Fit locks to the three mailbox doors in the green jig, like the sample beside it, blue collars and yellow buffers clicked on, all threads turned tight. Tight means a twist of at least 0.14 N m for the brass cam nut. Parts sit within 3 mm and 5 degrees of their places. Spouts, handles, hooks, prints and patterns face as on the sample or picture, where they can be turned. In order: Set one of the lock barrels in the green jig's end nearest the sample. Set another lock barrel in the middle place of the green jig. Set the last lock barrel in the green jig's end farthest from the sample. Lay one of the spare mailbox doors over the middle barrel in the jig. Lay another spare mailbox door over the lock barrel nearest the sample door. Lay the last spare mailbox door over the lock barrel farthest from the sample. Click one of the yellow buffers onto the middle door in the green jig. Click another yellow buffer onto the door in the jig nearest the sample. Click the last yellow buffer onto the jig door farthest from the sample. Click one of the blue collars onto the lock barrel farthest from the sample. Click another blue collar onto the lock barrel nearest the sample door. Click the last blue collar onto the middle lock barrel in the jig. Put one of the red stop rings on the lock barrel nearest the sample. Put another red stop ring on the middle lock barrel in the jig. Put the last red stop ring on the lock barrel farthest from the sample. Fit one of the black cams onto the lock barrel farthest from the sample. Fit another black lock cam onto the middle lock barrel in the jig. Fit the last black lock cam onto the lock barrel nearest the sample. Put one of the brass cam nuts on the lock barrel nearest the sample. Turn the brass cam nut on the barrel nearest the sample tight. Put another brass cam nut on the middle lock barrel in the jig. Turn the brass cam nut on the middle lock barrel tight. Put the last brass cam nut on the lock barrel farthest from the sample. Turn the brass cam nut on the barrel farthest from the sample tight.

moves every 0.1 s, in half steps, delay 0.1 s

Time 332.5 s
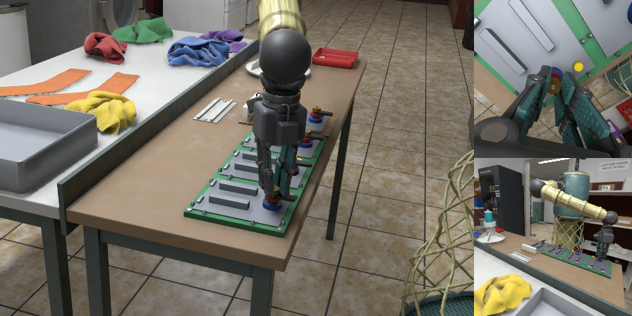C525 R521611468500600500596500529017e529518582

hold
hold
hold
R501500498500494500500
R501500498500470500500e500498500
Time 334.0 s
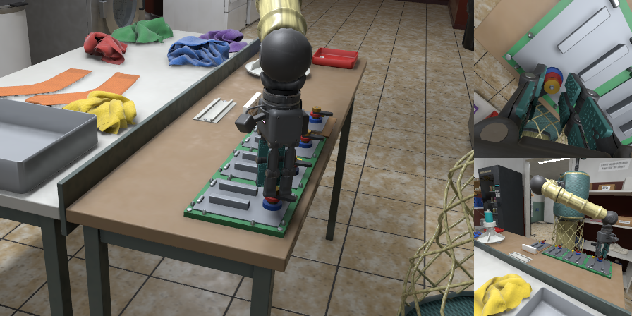C525 R521611469500600500463500593029e528513581

R500498500498398499500e499494502
R502500501498398499500e499494502
R500500500500396500500e499494496
R501500498500398500500e499492496
R501498498500398500500e499492496
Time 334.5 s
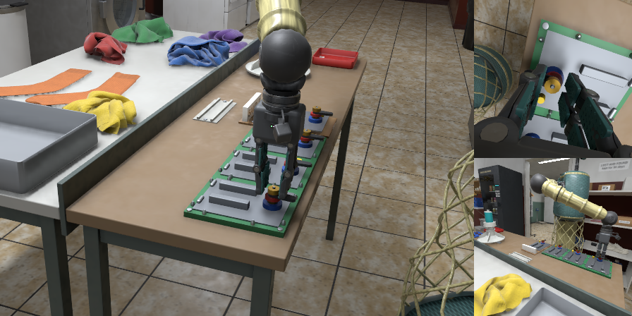C525 R521612468500600500402500520029e528511580

R500498500500398500500e499490496
R499500502500398500500e500496500
R500500500500398500500
R500500500500398500500e499492496
R500498500498398499500e499496502
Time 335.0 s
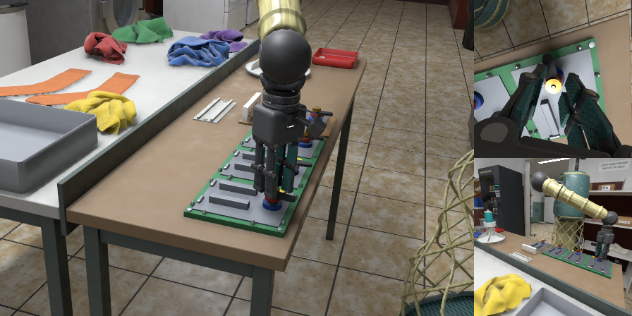C525 R521611468500600500429500430029e528508579

R502500501498398499500e500500500
R500500500500396500500e500494500
R500500500500396500500e499492496
R501500498500396500500e500498500
R501498498498396499500
